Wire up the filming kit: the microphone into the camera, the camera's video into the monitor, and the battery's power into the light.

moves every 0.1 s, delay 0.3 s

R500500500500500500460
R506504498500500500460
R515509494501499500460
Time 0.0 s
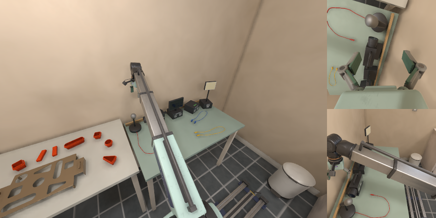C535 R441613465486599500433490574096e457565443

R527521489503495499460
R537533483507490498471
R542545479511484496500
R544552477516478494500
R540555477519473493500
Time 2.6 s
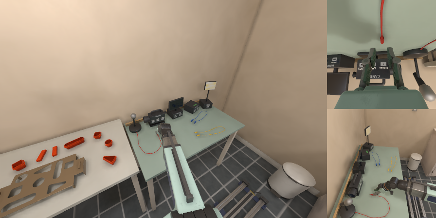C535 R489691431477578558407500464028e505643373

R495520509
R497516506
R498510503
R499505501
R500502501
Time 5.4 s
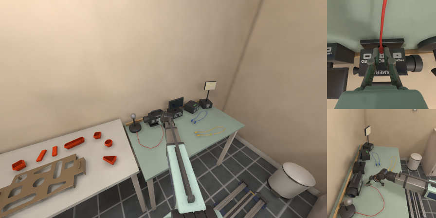C535 R493686456476579557408500461011e509639398

R497500506500499500500
R495500511
R493500515
R493500515
R494500513
R496500510
R497500508
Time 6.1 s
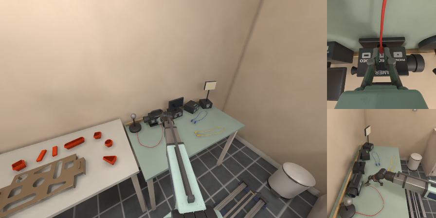C535 R491686459475579557408500460011e508639402

R497500507
R497500508
R496500509
R496500509
R496500510501500501500
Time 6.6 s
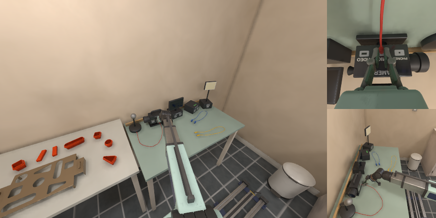C535 R489686463475579556408500460011e506639406

R496500510
hold
hold
R500500501
R502500498
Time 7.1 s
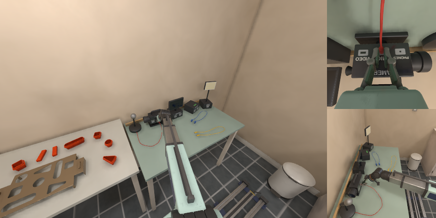C535 R488686466475579556408500460011e505639409

R502500497
hold
hold
R500500500500500500500
hold
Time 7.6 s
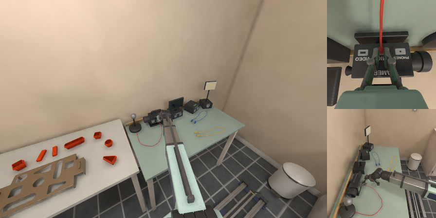C535 R488686465475578557408500460011e506639408

hold
hold
R501500500500500500517
hold
hold
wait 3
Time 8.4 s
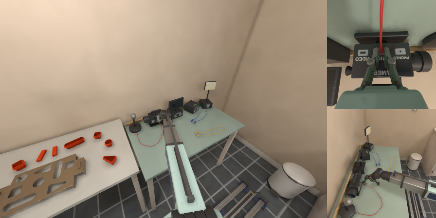C535 R488686465475578557409500460011e506640408

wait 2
R504492491499499500500
R508485483499497500500
R511479480500488500500
R511479482501478501500
R509482487501470501500
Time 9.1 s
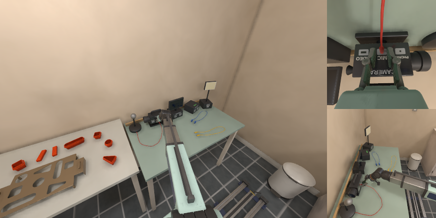C535 R489684464474578556409500459028e506639407

R508485490501466502500
R506486492501464502500
R506487493501463502500
R505487494501463502500
R505487494500463502500
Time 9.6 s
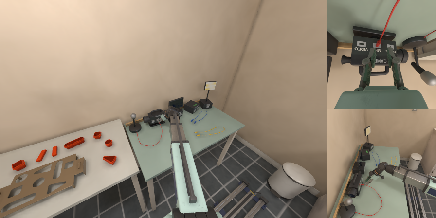C535 R493676457454578543431499428028e518632406

R504488493500463502500
R504489491500464502500
R503495489501466502500
R503501487500469501500
R502508485500476501500
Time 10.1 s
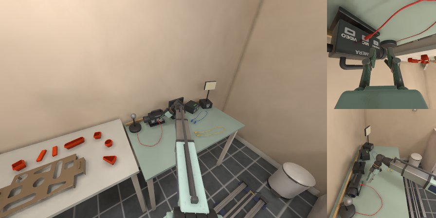C535 R496670453436576512481499402028e530628420

R502511486500484501500
R501509490500492501500
hold
hold
hold
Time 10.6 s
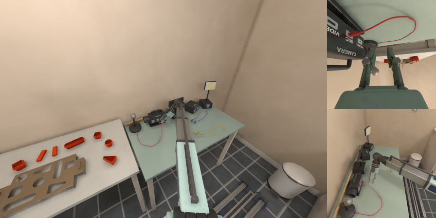C535 R497672447434574487519500402028e532629430

hold
B500497501
B500493503
B500488506
B499483508
B499478510
B499473512
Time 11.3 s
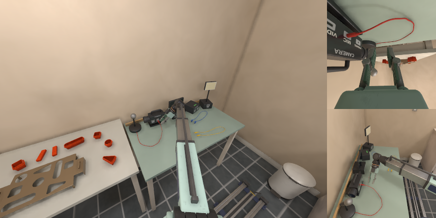C535 R497673447434574486520500402028e532630430

B498468514
R501500499 B498464515
B498460517
B496455519
B495451521
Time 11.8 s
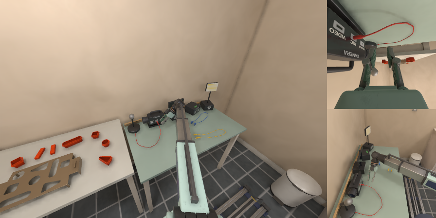C535 R497673447434574486520500402028e532630430

B495448523
B493445524
B491441526
B490438527
B488436528
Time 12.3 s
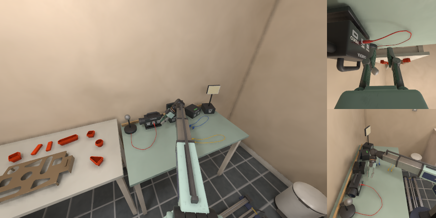C535 R497673447434574486520500402028e532631429

B486434528
B484432529
B482431530
B481430530
B479430530
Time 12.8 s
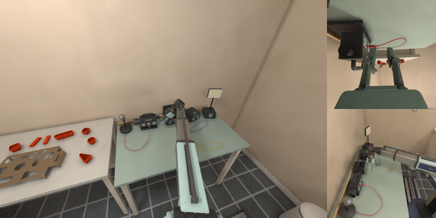C535 R497673447434574486520500402028e532631430

B477430531
B475431531
B473432530
B473433530
B472435530
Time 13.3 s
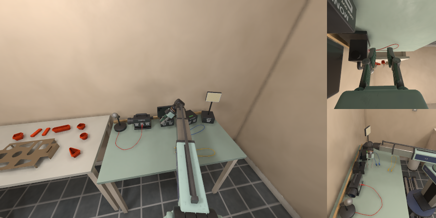C535 R497673447434574486520500402028e532631430

B471438529
B471441528
B470444527
B470446525
B471449524
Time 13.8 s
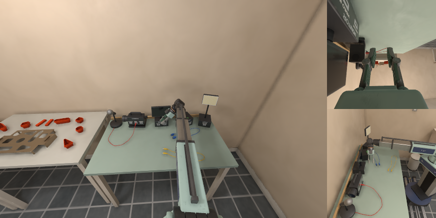C535 R497673447434574486520500402028e532631430

B472453523
B473457522
B474461520
B476465518
B479469517
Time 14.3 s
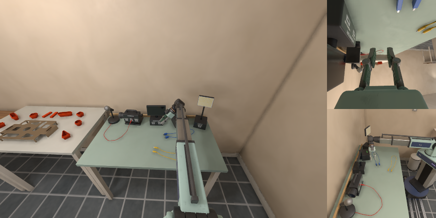C535 R497673447434574486520500402028e532631430

B481473515
B483477512
B485480510
B488484509
B491489507
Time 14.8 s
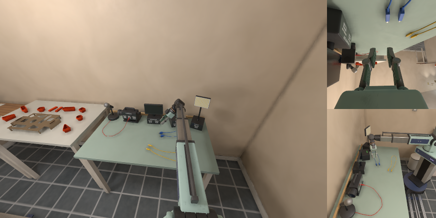C535 R497673447434574486520500402028e532631429

B494493504
hold
hold
hold
hold
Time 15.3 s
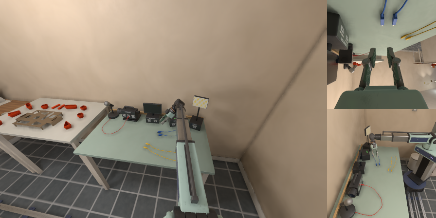C535 R497673447434574486520500402028e532631430

hold
R499511499
R497524498
R495540497500501500500
R492549496500502500500
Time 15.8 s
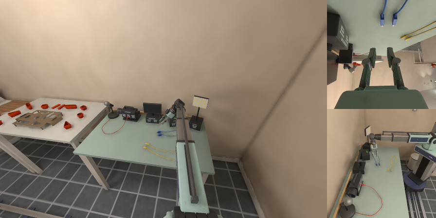C535 R497673447434574486520500402028e532631429

R491551495
R490547496
R492537497
R494527498
R497516499
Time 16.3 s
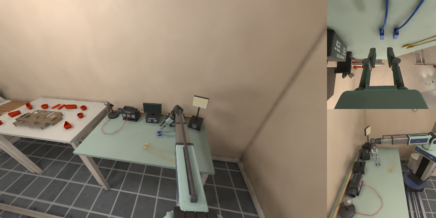C535 R494690445434574487519500402028e530645428

hold
R499502500
hold
R500500500500500500472
hold
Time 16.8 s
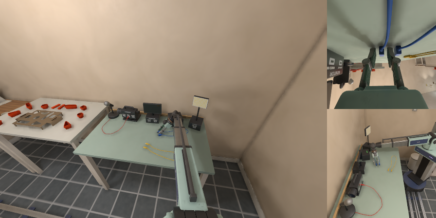C535 R492701444434574487519500402028e528655427

hold
R500500500
hold
hold
hold
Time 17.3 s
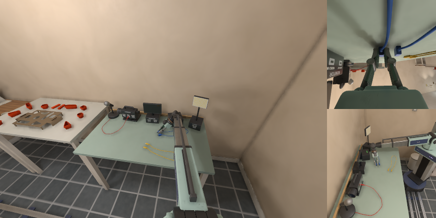C535 R492701444434574487519500402011e528655427

hold
R497490502
R493479504501502499500
R481467508505507494500
R470463510510512490500
R462467510515517485500
R460474509518521483500
R461482508519523481500
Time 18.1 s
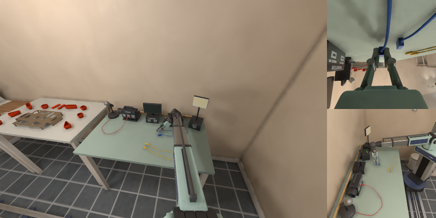C535 R489695446435576491516501401011e525649426

R463487508520523480500
R465491507520523480500
R466492507521523480500
R467494506521524481500
R467495506520524480500
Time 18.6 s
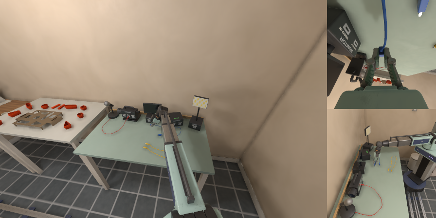C535 R472684450461588527489525404011e498633410

R467497507520523480500
R467498508520523480500
R468499508520523480500
R467500508520523480500
R467501509520523480500
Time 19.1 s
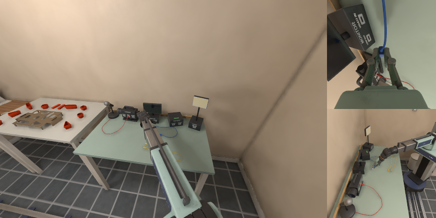C535 R457681454504580559471558424011e465635397

R466502510520524480500
R465502510521524480500
R463503511521523480500
R460505513520523480500
R456507516519523480500
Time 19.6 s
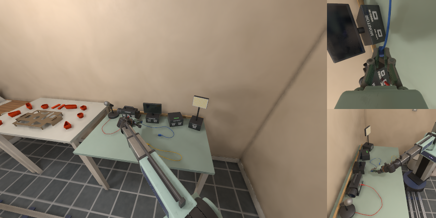C535 R443682458549552570472585456011e429649398

R453510519517521482500
R453513521514518485500
R465514521509511490500
R478514518505506495500
R490509512
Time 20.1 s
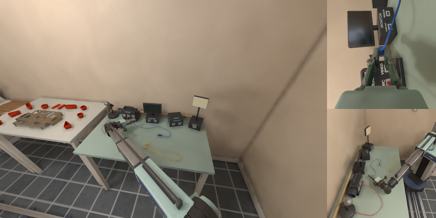C535 R425684464582512556492599491011e394672414

R497504506
hold
hold
hold
R500501506
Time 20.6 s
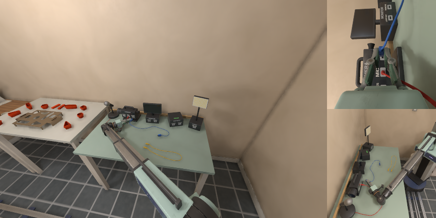C535 R415689471588500547500600500011e380683426

R501501512
R502501516
R503500516
R503500513
R503500511
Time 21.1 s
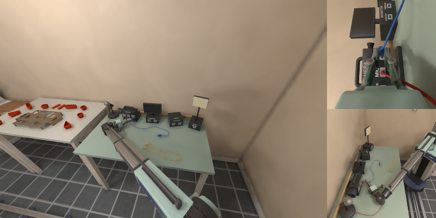C535 R415689473588500547500600500011e381683428

R502500509
R502500509
R502500510
R503500511
hold
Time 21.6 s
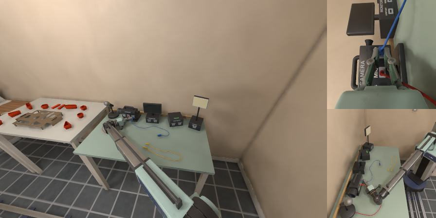C535 R416689479588500547500600500011e381683433

R502500508
hold
hold
R500500501
R500500497
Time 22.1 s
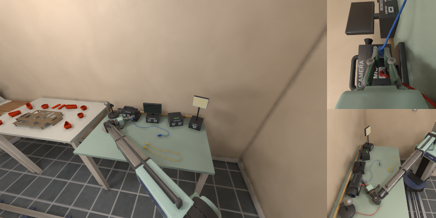C535 R417689481589500547500600500011e382684436

R500500497
R500500497
hold
hold
R500500500500500500500
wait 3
R499500499500500500523
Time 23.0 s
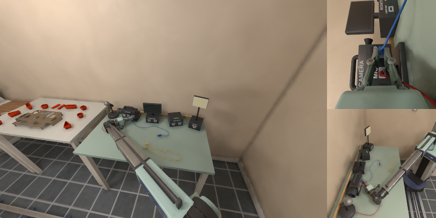C535 R416689480588500548500600500011e382683434

hold
hold
hold
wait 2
R500500498500500502500
R499499494501501507500
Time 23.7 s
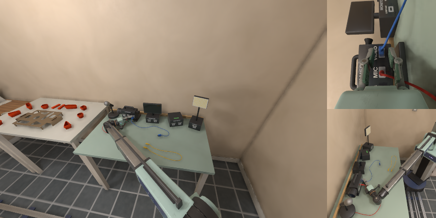C535 R416689480588500548500600500034e382684434

R498498490502501513500
R498498490504501521500
R499498493505501528500
R501497497506502534500
R502496500506502539500
R503497500507502541500
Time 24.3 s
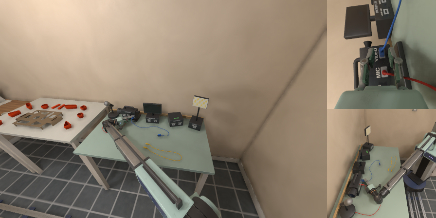C535 R415689477588511547486599503034e381677432

R502497500507502542500
R503497500507502542500
R504497502507502542500
R504496504508502541500
R505496506507501540500
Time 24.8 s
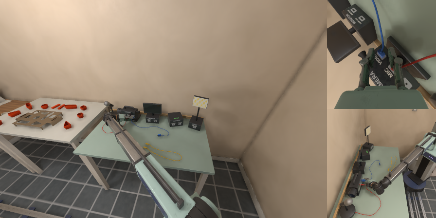C535 R416688477570552548435574514035e392655429

R504499507506501535500
R505499507505501529500
R503499504504501520500
R502500503503500513466
hold
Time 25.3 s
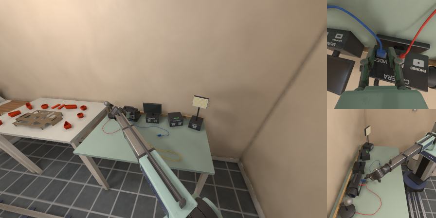C535 R418687479530578555405521523034e415641426

R500500500501500503500
R501500500500500501500
hold
hold
R500500500
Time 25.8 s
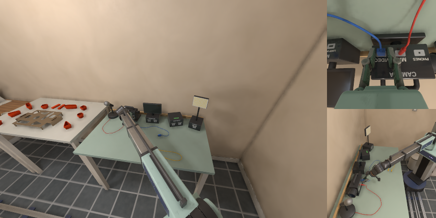C535 R419687480515580558403500524021e423640425

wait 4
R501500500
R501501501
hold
hold
R499501493
R500501484
R509502471
R524504461
R544506463
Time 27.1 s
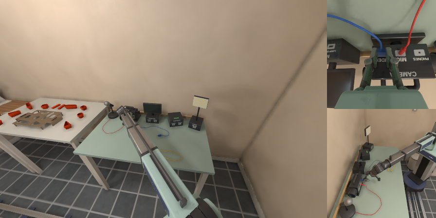C535 R419687480514580559403500524020e424640425

R559508468
R570509473500498500500
R575511478500496500500
R577511484500494500500
R576511490500493500500
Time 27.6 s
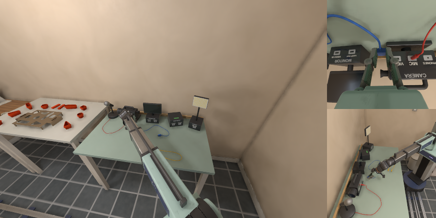C535 R432689465515580558403500524020e436642411

R569511499500494500500
R559511506500496499500
R542509513
R526506516
R513504513500500500500
